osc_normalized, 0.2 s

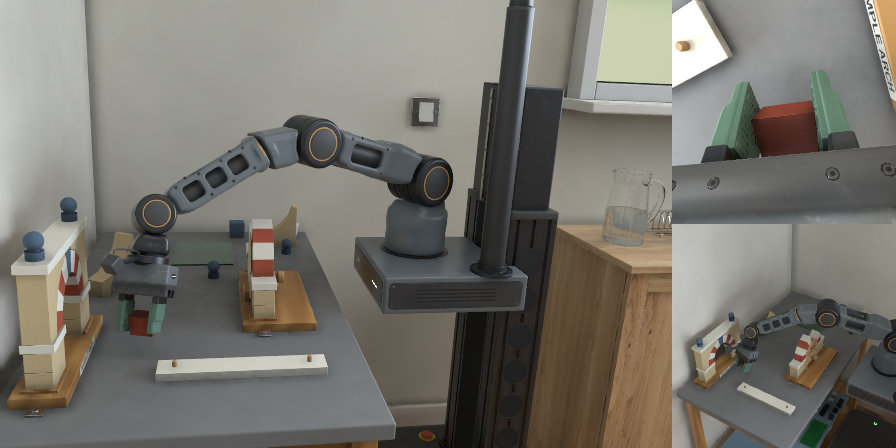R 639 333 56, 11 37 -92, 96 -28 0, 40. Base. Camera 504 1375 510, -18 -95 -25, -98 17 5

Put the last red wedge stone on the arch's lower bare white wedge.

[-0.121, -0.157, 0.247, 0.039, -0.014, 0.012, 0.37, 0.000, 0.000, 0.000]
